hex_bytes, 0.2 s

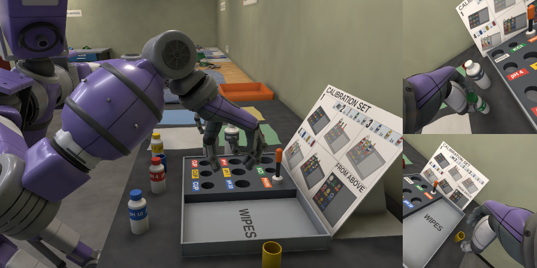R 49 246 495, 0 100 0, 98 0 21, 44, tips 15 17 124, 24 76 125, 6 76 125, -10 40 66. L 9 381 1038, 0 100 0, -98 0 -22, 20, tips 14 -29 125, 25 -64 126, 6 -64 125, -10 -40 61. Base. Camera 480, -1 36 93, 100 3 0

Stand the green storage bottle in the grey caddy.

8008008008008008008C08008008008008008008008008008008008007FD80272F800800800F208007F37F38008008008048107F18007F37F4800800800
